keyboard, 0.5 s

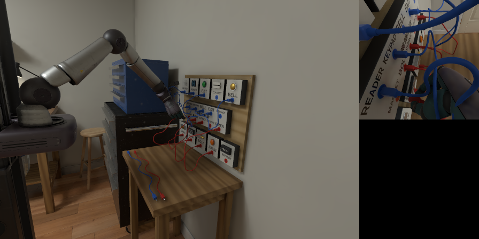R 26 232 1073, 49 71 50, 35 37 -86, 1, tips 16 35 124, 16 58 126, 7 44 65, -10 42 58, -22 41 53. Base. Camera 456, 1 23 97, 100 -4 0

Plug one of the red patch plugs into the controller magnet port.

> d2 r1 w1 x1
